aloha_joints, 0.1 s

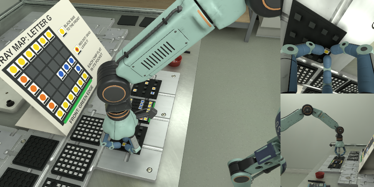R joints -6 44 78 -1 50 -68, 581 57 11, 0 0 -100, 27 96 0, 16, tips 0 -16 133, 14 8 133, -14 8 133. Torso joints 278. Base. Camera 508 445 606, 3 -71 -70, -100 1 -5
[-0.097, 0.774, 1.361, -0.023, 0.870, -1.190, 0.11, 0.000, -0.016, 0.133, 0.014, 0.008, 0.133, -0.014, 0.008, 0.133, 0.278, 0.000, 0.000, 0.000]

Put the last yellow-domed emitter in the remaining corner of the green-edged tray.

[-0.097, 0.773, 1.361, -0.023, 0.870, -1.190, 0.04, 0.000, -0.011, 0.133, 0.009, 0.005, 0.133, -0.009, 0.005, 0.133, 0.278, 0.000, 0.000, 0.000]
